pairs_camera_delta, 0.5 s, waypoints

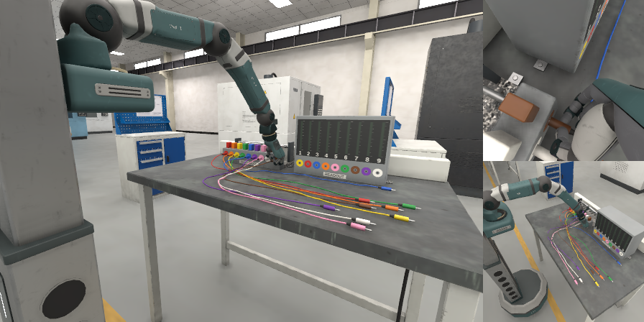R 147 5 1077, -20 59 78, 66 67 -34, 0, tips 16 36 106, 18 56 109, 7 45 63. Base. Camera 260, 0 -98 -20

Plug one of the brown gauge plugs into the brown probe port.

position x=+5 y=-2 z=+9 rotation rx=+0.0 ry=+0.0 rz=-0.3 thumb thumb_x=+6 thumb_y=+24 thumb_z=-16 index index_x=+6 index_y=-24 index_z=-20 middle middle_x=+0 middle_y=+0 middle_z=+0 | base forward=+0 left=+0 turn_left=+0.0
